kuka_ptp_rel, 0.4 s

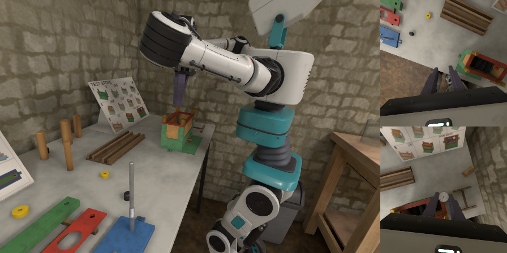R joints 117 12 -109 86 -79 75 75, 531 -25 242, 28 -2 -96, -7 -100 0, 32. L joints 115 67 -89 129 -67 102 114, 320 265 271, 0 0 -100, 76 -65 0, 34. Torso joints 374. Base. Camera -89 823 430, 49 -80 -34, -83 -55 10

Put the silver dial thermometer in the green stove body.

R: PTP_REL {A1 1.59, A2 -8.02, A3 -0.10, A4 2.40, A5 1.70, A6 0.12, A7 14.96}
R: GRIP(0.2)
L: PTP_REL {A1 -0.13, A2 -0.17, A3 -0.10, A4 -0.04, A5 -0.14, A6 -0.12, A7 0.07}
SET_torso({t1 0.9})
